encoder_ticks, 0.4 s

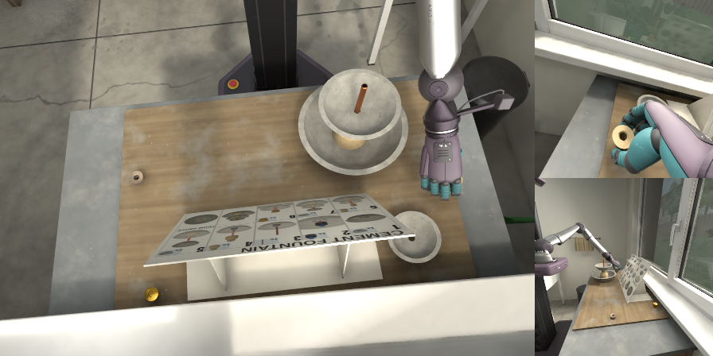R joints -53 64 -24 81 -20 0 86, 604 385 62, 6 35 -93, 99 -17 0, 33, tips 15 21 124, 21 69 125, 4 70 126, -13 64 122, -28 66 109. Torso joints 742. Base. Camera 876 31 871, -34 -5 -94, 2 100 -6
1445,2777,1774,2969,1823,2052,3023,33,15,21,124,21,69,125,4,70,126,-13,64,122,-28,66,109,742,0,0,2048

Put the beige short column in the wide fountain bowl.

1450,2753,1782,2977,1818,2064,3014,19,16,33,122,21,63,124,4,65,124,-13,64,122,-28,65,109,742,0,0,2048
